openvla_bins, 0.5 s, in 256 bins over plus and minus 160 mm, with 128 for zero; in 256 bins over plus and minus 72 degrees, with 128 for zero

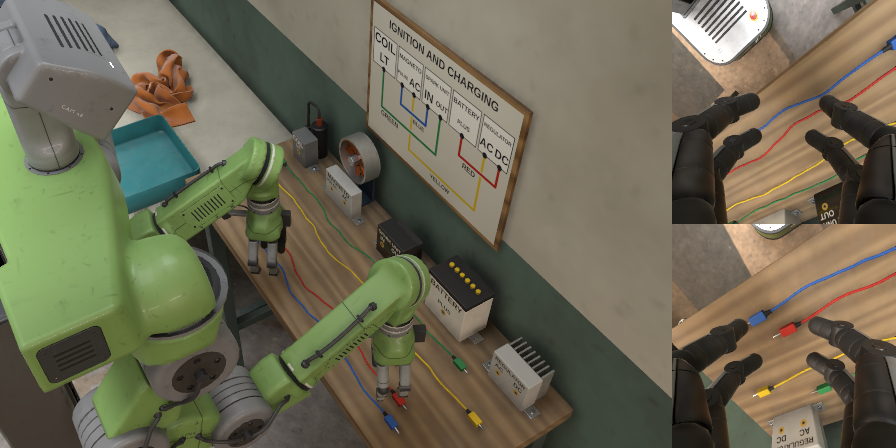R 92 263 1259, -1 70 72, -6 -71 70, 52, tips 18 -38 147, 18 29 147, -18 29 147, -18 -29 147. L -133 68 1440, 0 69 72, 13 -71 69, 51, tips 18 38 147, 18 -29 147, -18 -29 147, -18 29 147. Base. Camera 1189, 0 -70 -72

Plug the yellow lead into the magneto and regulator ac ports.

150 134 131 129 141 141 53 128 136 128 128 125 128 128 125 128 128 131 128 136 128 133 128 76 75 46 128 120 127 128 134 127 128 135 127 128 121 127 128 128 128
